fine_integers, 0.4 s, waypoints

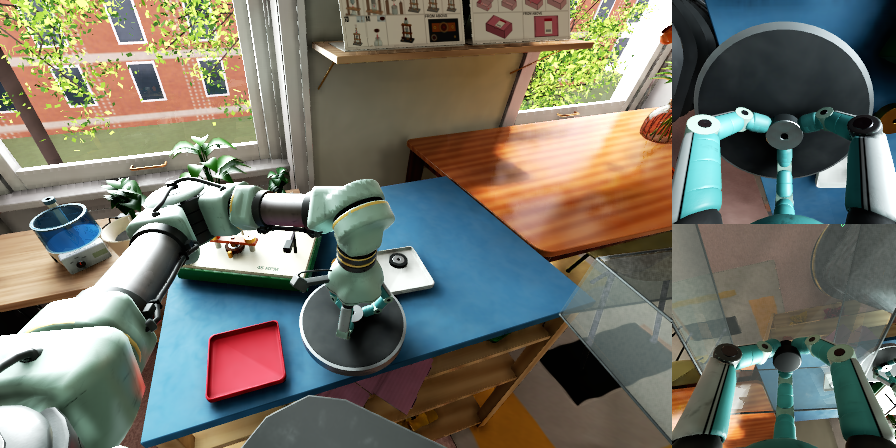R 399 -333 301, 0 0 -100, 0 100 0, 15, tips 0 -13 144, 14 10 144, -13 10 145. L 410 137 63, 0 0 -100, 41 91 0, 32, tips 0 25 133, 21 -12 132, -20 -11 132. Base. Head 24 38. Camera 106 34 532, 72 32 -62, 41 -91 0
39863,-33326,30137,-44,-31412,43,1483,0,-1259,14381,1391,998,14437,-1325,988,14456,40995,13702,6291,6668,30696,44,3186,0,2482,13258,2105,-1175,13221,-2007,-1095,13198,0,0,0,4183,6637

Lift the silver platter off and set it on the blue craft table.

39804,-33380,30328,-55,-31383,3,4109,200,1520,12410,-3297,-1418,8137,3264,-1245,9255,40915,13642,5155,6541,30707,-55,1704,0,2581,13258,2006,-1175,13221,-1906,-1096,13198,-1,-4,-11,4176,6636
